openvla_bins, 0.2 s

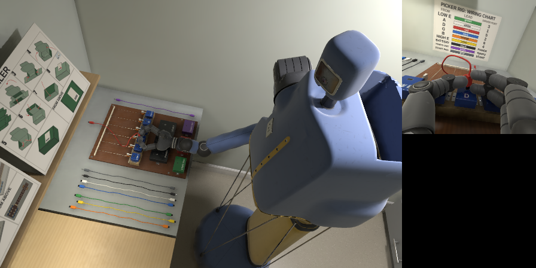R -333 9 1728, -98 -20 6, 20 -88 42, 4, tips 0 -14 158, 15 12 160, -15 13 160. Base. Camera 1557, 12 -54 -83

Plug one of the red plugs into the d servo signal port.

127 129 127 128 128 128 0 128 129 128 128 127 128 128 127 128 128 128 128
